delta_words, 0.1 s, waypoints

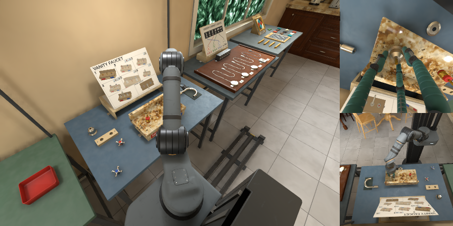R 6 693 721, 0 100 0, 36 0 -93, 52. Base. Camera 806, 0 74 67, 100 0 0

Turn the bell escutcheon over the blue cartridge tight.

R right 1 ccw 16
